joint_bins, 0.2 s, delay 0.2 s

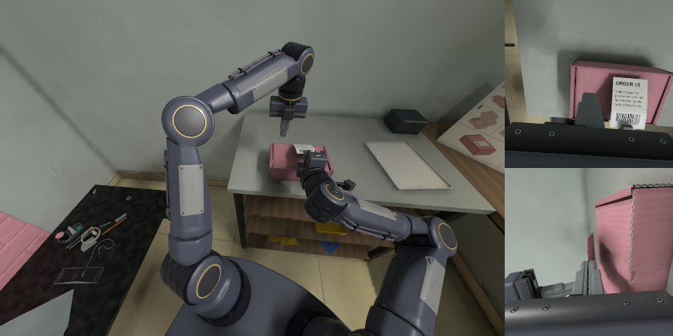R joints 15 82 98 123 -149 94 159, 491 48 120, 91 33 -24, -22 -8 -97, 0. L joints -4 35 31 56 -36 102 47, 531 148 150, 0 0 -100, 35 -94 0, 0. Torso joints 277. Base. Camera 44 34 509, 60 29 -75, 43 -90 0

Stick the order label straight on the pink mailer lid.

129 130 125 129 125 127 130 10 117 143 125 120 124 120 135 0 128 128 128 128
